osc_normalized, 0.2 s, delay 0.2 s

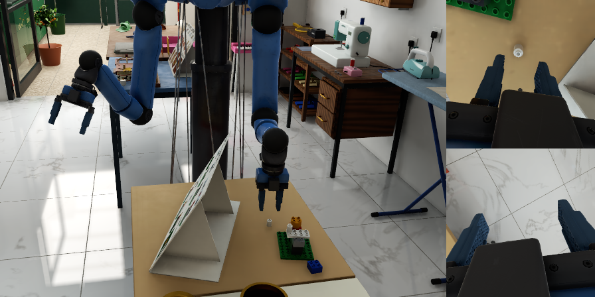R 428 -417 270, 47 -27 -84, -7 -96 27, 94. L 536 247 77, 0 -1 -100, 10 -99 0, 42. Base. Camera 1767 166 825, -91 -5 -41, -7 100 2

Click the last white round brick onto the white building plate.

[0.000, 0.000, 0.000, 0.000, 0.000, 0.000, -1.00, -0.001, 0.000, -0.005, 0.000, 0.000, 0.000, 0.10, 0.000, 0.000, 0.000]
